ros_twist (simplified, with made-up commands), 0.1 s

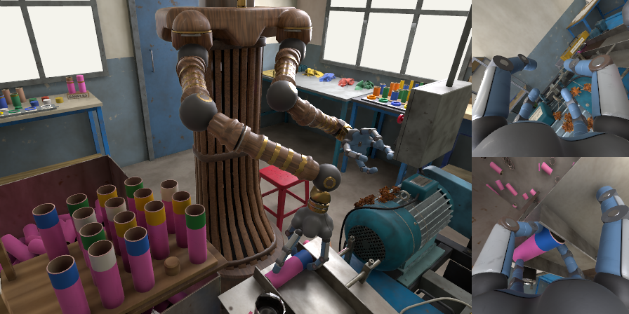R 759 -143 861, 5 -21 -98, 98 17 1, 47, tips 0 -34 178, 116 0 177, 0 33 179, -117 0 177. L 644 246 1085, 97 -26 0, -26 -97 0, 79, tips 0 50 179, 49 0 179, 0 -49 179, -49 0 179. Base. Camera 1322 -666 1598, -80 40 -45, 44 90 1

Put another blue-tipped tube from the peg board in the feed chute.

right_twist: {linear: {x: 0.001, y: -0.003, z: -0.007}, angular: {x: 0.00, y: 0.00, z: 0.00}}
right_gripper: {position: 0.033}
right_thumb: {thumb_x: 0.000, thumb_y: -0.030, thumb_z: 0.010}
right_index: {index_x: 0.000, index_y: 0.000, index_z: 0.000}
right_middle: {middle_x: 0.000, middle_y: 0.045, middle_z: 0.015}
right_ring: {ring_x: 0.000, ring_y: 0.000, ring_z: 0.000}
left_twist: {linear: {x: 0.000, y: 0.000, z: 0.000}, angular: {x: 0.00, y: 0.00, z: 0.00}}
left_gripper: {position: 0.079}
left_thumb: {thumb_x: 0.000, thumb_y: 0.000, thumb_z: 0.000}
left_index: {index_x: 0.000, index_y: 0.000, index_z: 0.000}
left_middle: {middle_x: 0.000, middle_y: 0.000, middle_z: 0.000}
left_ring: {ring_x: 0.000, ring_y: 0.000, ring_z: 0.000}
cmd_vel: {linear: {x: 0.000, y: 0.000}, angular: {z: 0.00}}
